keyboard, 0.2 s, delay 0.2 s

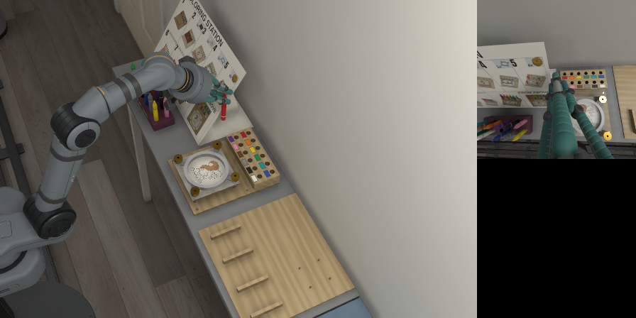R 11 1224 1115, 55 73 41, 81 -34 -47, 17. Base. Camera 2295, 3 81 59, 100 -4 0

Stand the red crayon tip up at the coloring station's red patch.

> d26 f29 w13 q1 x6
